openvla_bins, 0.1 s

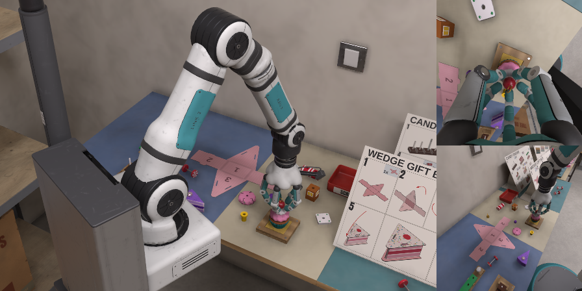R 179 164 1597, -1 80 60, -89 27 -37, 30, tips 0 -23 146, 22 -7 146, 13 18 147, -14 19 147, -22 -7 146. Base. Camera 1190, 1 -80 -60

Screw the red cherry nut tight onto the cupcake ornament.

128 128 129 128 129 129 34 128 129 128 127 129 128 127 127 128 129 127 128 129 128 128 128 128 128
